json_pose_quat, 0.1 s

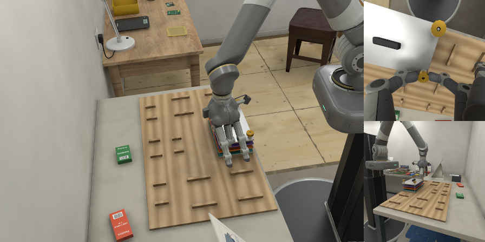R 497 110 99, 0 0 -100, -36 93 0, 19, tips 0 -25 157, 30 119 161, 0 17 160, -30 119 162. Base. Camera 560 1025 966, 6 -76 -65, -100 -2 -7
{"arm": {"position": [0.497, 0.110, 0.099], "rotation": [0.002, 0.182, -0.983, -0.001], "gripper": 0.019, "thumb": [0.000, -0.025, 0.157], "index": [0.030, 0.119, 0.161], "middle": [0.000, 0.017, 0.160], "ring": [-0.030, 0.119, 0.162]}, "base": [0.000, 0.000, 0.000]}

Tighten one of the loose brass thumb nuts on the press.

{"arm": {"position": [0.498, 0.110, 0.100], "rotation": [0.001, -0.031, -1.000, -0.001], "gripper": 0.004, "thumb": [0.000, -0.015, 0.153], "index": [0.030, 0.111, 0.167], "middle": [0.000, 0.003, 0.151], "ring": [-0.030, 0.111, 0.168]}}
